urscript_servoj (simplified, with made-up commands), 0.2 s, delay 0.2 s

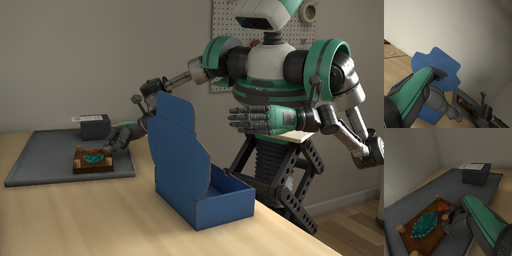R joints 54 52 -65 115 8 -110 163, 532 -308 40, 70 -14 -70, -19 -98 1, 5, tips 15 33 123, 16 63 124, 6 43 72, -10 40 63, -21 39 58. L joints -13 22 15 143 80 -43 34, 407 124 211, 20 -97 -15, -96 -16 -22, 96, tips 15 12 123, 21 -106 124, 4 -106 125, -13 -107 122, -28 -104 102. Torso joints 231. Base. Camera 1221 654 430, -73 -63 -26, -66 75 1
right: servoj([0.9432, 0.9106, -1.1375, 2.0024, 0.1393, -1.9243, 2.8534])
right: rq_move(242)
right: set_thumb([0.015, 0.033, 0.123])
right: set_index([0.016, 0.063, 0.124])
right: set_middle([0.006, 0.043, 0.072])
right: set_ring([-0.010, 0.040, 0.063])
right: set_little([-0.021, 0.039, 0.058])
left: servoj([-0.2211, 0.3923, 0.2551, 2.4922, 1.4041, -0.7559, 0.6005])
left: rq_move(0)
left: set_thumb([0.015, 0.012, 0.123])
left: set_index([0.021, -0.106, 0.124])
left: set_middle([0.004, -0.106, 0.125])
left: set_ring([-0.013, -0.107, 0.122])
left: set_little([-0.028, -0.104, 0.102])
set_torso([0.231])
set_base([0.000, 0.000, 0.0000])

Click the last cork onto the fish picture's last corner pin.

right: servoj([0.9404, 0.9357, -1.0981, 2.0176, 0.2063, -1.8887, 2.7696])
right: rq_move(207)
right: set_thumb([0.015, 0.024, 0.124])
right: set_index([0.015, 0.070, 0.125])
right: set_middle([0.006, 0.043, 0.074])
right: set_ring([-0.010, 0.041, 0.066])
right: set_little([-0.021, 0.039, 0.060])
left: servoj([-0.2234, 0.3911, 0.2537, 2.4900, 1.4056, -0.7548, 0.5959])
set_base([0.000, 0.000, -0.0001])
